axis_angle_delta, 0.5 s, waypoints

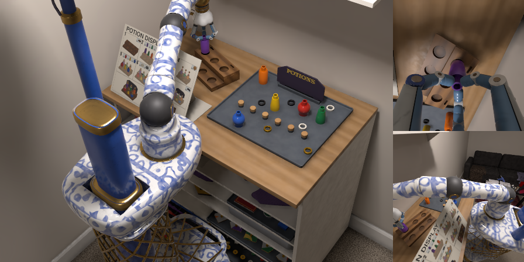R 647 298 129, 4 2 -100, 95 -30 3, 13, tips 0 -16 132, 11 6 132, -13 7 132. Base. Camera -718 -935 1409, 50 49 -71, 65 -76 -7

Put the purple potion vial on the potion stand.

position: 0.0 0.0 -1.2; rotation: 0.54 -0.82 0.17 0.1; gripper: 0.0; thumb: 0.0 0.7 -0.5; index: -0.9 -0.6 -0.6; middle: 1.0 -0.7 -0.8
base: 0.0 0.1 0.0
